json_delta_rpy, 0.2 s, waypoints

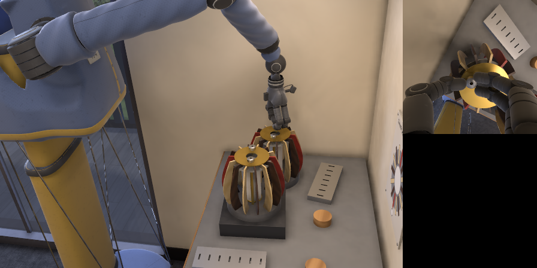R 768 166 227, 0 0 -100, 41 -91 0, 13, tips 0 -18 157, 15 15 159, -15 20 160. Base. Camera 779 -1311 1071, -19 84 -51, 98 16 -10

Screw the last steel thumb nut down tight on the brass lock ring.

{"arm": {"position": {"x": -0.4, "y": 1.0, "z": -1.1}, "rotation": {"roll": 0.0, "pitch": 0.1, "yaw": -27.0}, "grip": 0.00, "thumb": {"thumb_x": 0.0, "thumb_y": 2.8, "thumb_z": -0.7}, "index": {"index_x": 0.0, "index_y": -2.6, "index_z": -0.3}, "middle": {"middle_x": 0.0, "middle_y": -6.2, "middle_z": -2.7}}}
